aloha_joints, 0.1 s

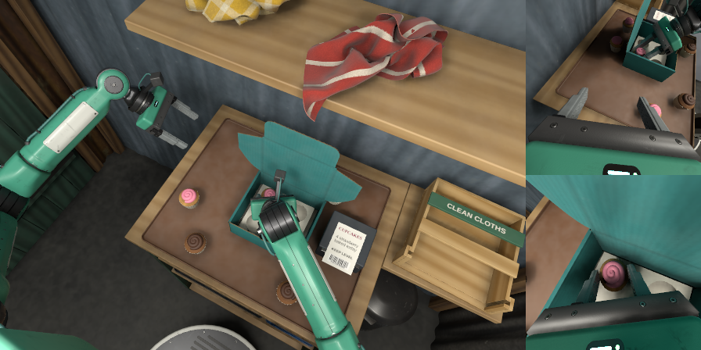R joints 35 10 -53 98 -160 73 22, 616 69 49, 52 37 -77, 58 -81 0, 49. L joints 33 50 -21 92 95 -79 126, 628 330 170, 24 -70 -67, -95 -31 0, 87. Torso joints 718. Base. Camera 266 -96 901, 42 22 -88, 50 -87 1
[0.578, 0.879, -0.359, 1.609, 1.665, -1.378, 2.200, 0.79, 0.615, 0.175, -0.922, 1.703, -2.784, 1.274, 0.389, 0.44, 0.718, 0.000, 0.000, 0.000]

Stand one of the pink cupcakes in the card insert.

[0.577, 0.879, -0.358, 1.608, 1.666, -1.379, 2.198, 0.67, 0.616, 0.174, -0.923, 1.702, -2.785, 1.276, 0.390, 0.57, 0.718, 0.000, 0.000, 0.000]
